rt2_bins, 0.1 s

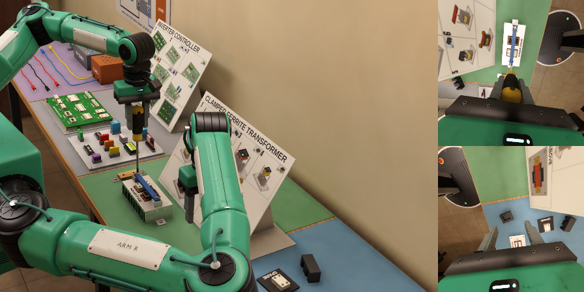R 437 -313 181, 0 1 -100, 99 -16 -1, 60. L 499 57 224, -1 0 -100, -97 22 1, 31. Camera -213 -1099 922, 57 66 -49, 77 -63 6

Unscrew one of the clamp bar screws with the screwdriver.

0 128 128 128 128 128 128 115 128 129 128 127 128 83 255
